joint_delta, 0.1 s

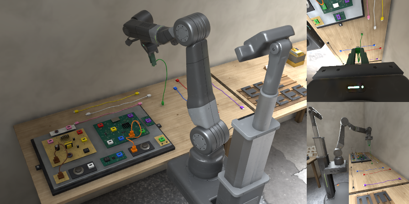R joints -13 26 76 -12 84 -68, 543 -6 305, -4 -23 -97, 99 -13 -1, 15. Torso joints 444. Base. Camera -761 731 1206, 69 -39 -61, -48 -88 2

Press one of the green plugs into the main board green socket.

R485509507529523592485 B500500500
